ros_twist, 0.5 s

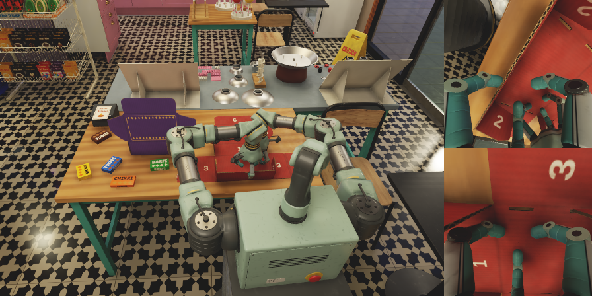R 586 -55 3, 0 0 -100, -87 49 0, 46, tips 0 -31 133, 26 16 132, -27 15 133. L 471 9 64, 9 0 -100, 51 86 5, 49, tips 0 31 133, 31 -17 134, -27 -15 133. Base. Camera -390 232 985, 73 -9 -67, -11 -99 1

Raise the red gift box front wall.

right_twist: {linear: {x: 0.000, y: 0.000, z: 0.000}, angular: {x: 0.00, y: 0.00, z: 0.00}}
right_gripper: {position: 0.048}
right_thumb: {thumb_x: 0.000, thumb_y: 0.000, thumb_z: 0.000}
right_index: {index_x: 0.000, index_y: 0.000, index_z: 0.000}
right_middle: {middle_x: 0.000, middle_y: 0.000, middle_z: 0.000}
left_twist: {linear: {x: 0.001, y: 0.000, z: 0.000}, angular: {x: 0.00, y: 0.00, z: 0.00}}
left_gripper: {position: 0.032}
left_thumb: {thumb_x: 0.000, thumb_y: 0.000, thumb_z: 0.000}
left_index: {index_x: -0.007, index_y: 0.002, index_z: -0.004}
left_middle: {middle_x: 0.000, middle_y: 0.000, middle_z: 0.000}
cmd_vel: {linear: {x: 0.000, y: 0.000}, angular: {z: 0.000}}
